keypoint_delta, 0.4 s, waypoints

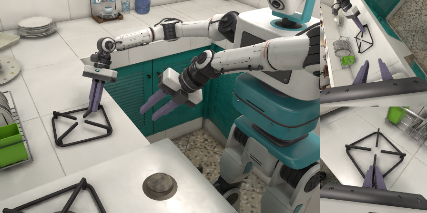R -268 699 1009, -21 83 -51, -92 1 40, 8. L -30 548 770, -63 75 21, 77 63 10, 36. Camera 1603, 0 56 83, 100 0 0

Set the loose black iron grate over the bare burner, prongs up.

R560498466493499501509499495 L458538526491484529498501483
